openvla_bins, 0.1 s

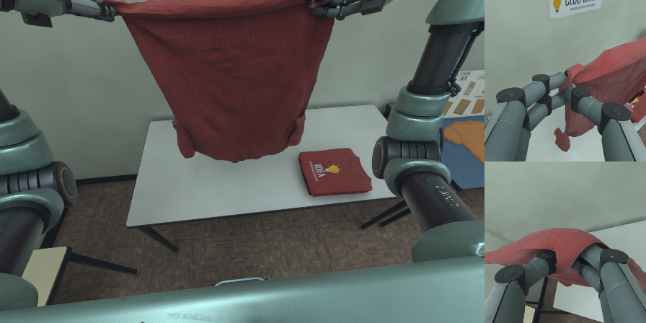R 166 -341 410, -59 -32 74, 76 10 64, 0, tips 0 -7 146, 12 2 147, -12 4 147. L -274 -305 386, 44 -40 80, 87 40 -28, 0, tips 0 3 146, 12 -7 147, -12 -4 146. Base. Head -6 54. Camera 929, 0 -58 -82

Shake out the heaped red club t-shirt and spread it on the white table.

128 130 132 128 128 128 0 128 128 128 128 128 128 128 128 128 128 130 132 128 128 128 0 128 128 128 128 128 128 128 128 128 128 128 128 128 128
